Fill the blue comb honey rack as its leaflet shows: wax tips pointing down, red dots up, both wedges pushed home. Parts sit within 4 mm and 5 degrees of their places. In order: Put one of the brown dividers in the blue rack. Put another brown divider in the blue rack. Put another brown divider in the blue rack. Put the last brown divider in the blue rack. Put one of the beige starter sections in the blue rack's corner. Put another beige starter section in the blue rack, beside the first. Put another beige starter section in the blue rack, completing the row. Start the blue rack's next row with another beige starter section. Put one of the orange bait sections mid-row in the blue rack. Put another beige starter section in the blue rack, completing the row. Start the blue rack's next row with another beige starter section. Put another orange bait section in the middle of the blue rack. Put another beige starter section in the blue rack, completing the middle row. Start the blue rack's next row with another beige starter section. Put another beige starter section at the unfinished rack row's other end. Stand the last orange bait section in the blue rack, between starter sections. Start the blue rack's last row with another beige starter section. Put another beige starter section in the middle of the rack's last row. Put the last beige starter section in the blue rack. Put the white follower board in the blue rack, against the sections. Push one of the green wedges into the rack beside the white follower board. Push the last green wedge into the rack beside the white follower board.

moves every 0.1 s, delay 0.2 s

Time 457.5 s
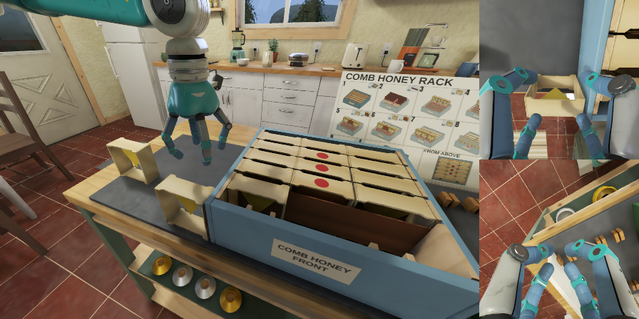C534 R621539225503600501511499599022t500482623i518500623m500518623r482500623e629459158 L475547325501600500592499540068t500541623i541500623m500459623r459500623e402481320 E528534

L454500523e469485482
L454499523e473485483
L454498524
L454499523
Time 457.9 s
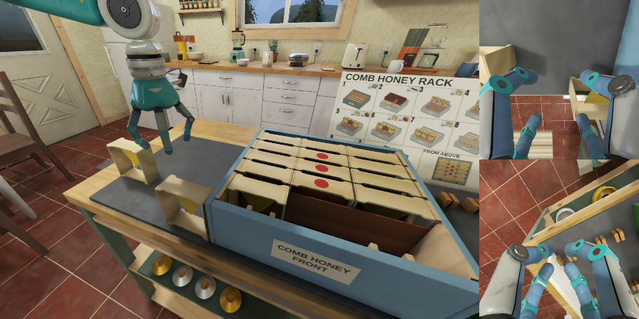C534 R621539225503600501511499599022t500482623i518500623m500518623r482500623e629459158 L455548335501600500592499540068t500541623i541500623m500459623r459500623e387474312 E528534

L454499523
L456501523
L464506519500500501500
L473512513
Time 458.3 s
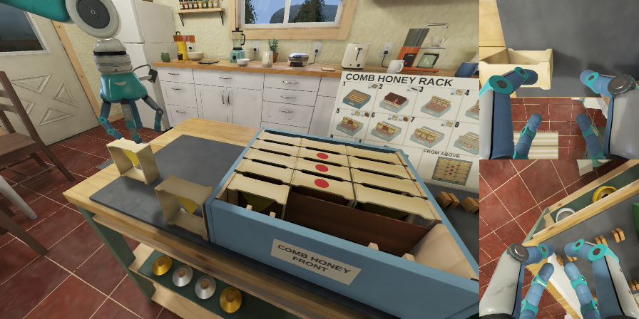C534 R621539225503600501511499599022t500482623i518500623m500518623r482500623e629459158 L434548346501600500592499540068t500541623i541500623m500459623r459500623e379468305 E528534

L484516507
L493516502
L499509500
hold
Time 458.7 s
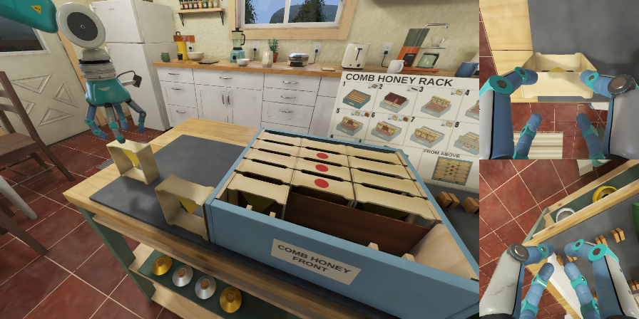C534 R621539225503600501511499599022t500482623i518500623m500518623r482500623e629459158 L424554351500600499592500540068t500541623i541500623m500459623r459500623e379471305 E528534

hold
hold
L500501500
L500504500
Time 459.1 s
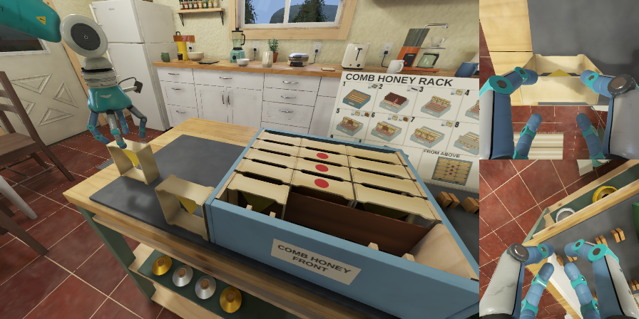C534 R621539225503600501511499599022t500482623i518500623m500518623r482500623e629459158 L424555351500600500592500540068t500541623i541500623m500459623r459500623e379471305 E528534

L500508500
L500510500
L500508500
L500505500
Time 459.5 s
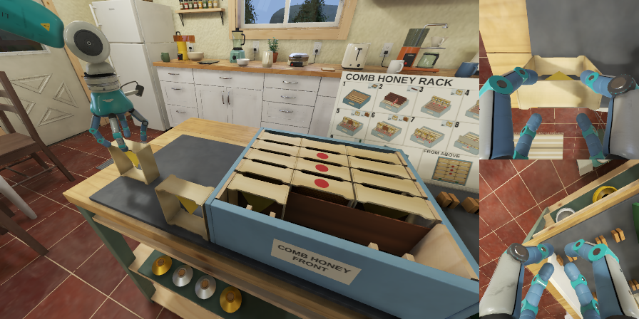C534 R621539225503600501511499599022t500482623i518500623m500518623r482500623e629459158 L424559351500600500592500540068t500541623i541500623m500459623r459500623e379473305 E528534

L499502499
hold
hold
Lt500496500i496500500m500504500r504500500
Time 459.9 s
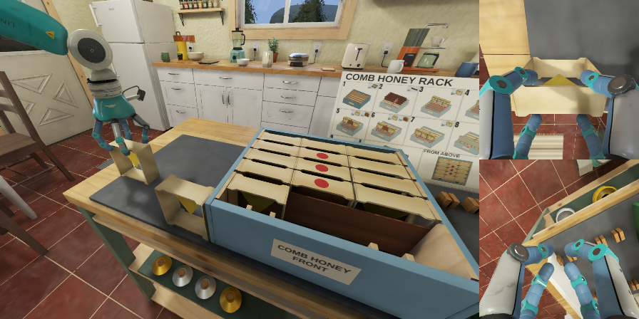C534 R621539225503600501511499599022t500482623i518500623m500518623r482500623e629459158 L424561351500600500592500540068t500541623i541500623m500459623r459500623e380474306 E528534

Lt500492500i493500500m500507500r508500500
Lt500497500i496500500m500504500r504500500
Lt500497500i497500500r503500500
Lt500495500i495500500m500505500r505500500
hold
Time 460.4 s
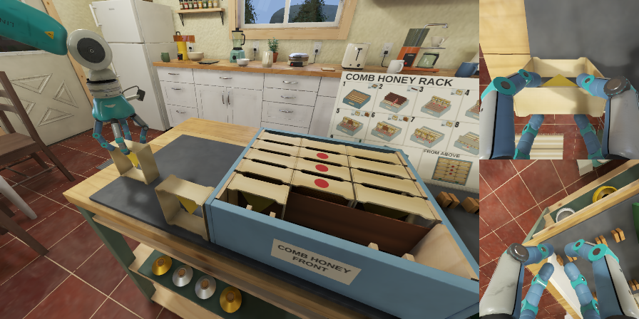C534 R621539225503600501511499599022t500482623i518500623m500518623r482500623e629459158 L424561351500600500592500540056t500534623i535500623m500465623r465500624e380474306 E528534

Lt500499500i495500500r501500500
Lt500497499i497500499m500503499r504500499
L500497500
L500490500
L500480500
L500466500
L500453500
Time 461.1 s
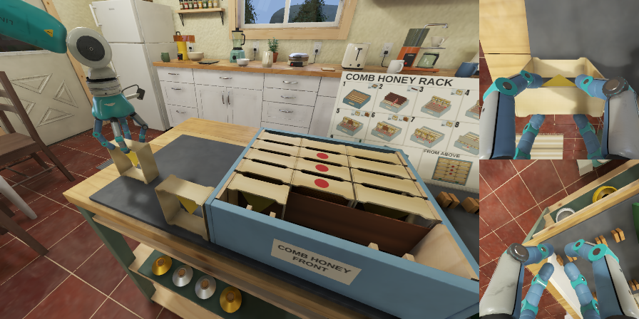C534 R621539225503600501511499599022t500482623i518500623m500518623r482500623e629459158 L424558351500600500592500540055t500534623i534500623m500465623r465500623e379472305 E528534

L500447500
L502446499
L512453494
L524463488
